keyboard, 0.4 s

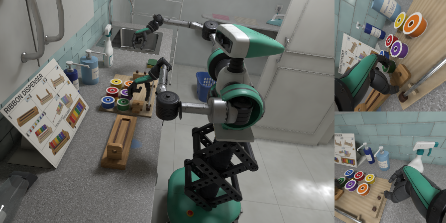R -105 612 1475, -3 77 -64, -100 0 5, 16, tips 15 25 124, 15 68 125, 6 44 74, -10 40 66, -22 39 60. L -60 744 1119, -8 93 -37, 98 1 -19, 68, tips 15 -5 125, 24 -88 125, 6 -88 125, -10 -41 66, -21 -39 59. Base. Camera 1725, 8 59 80, 99 -13 0

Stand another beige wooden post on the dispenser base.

L> f9 s1 x1
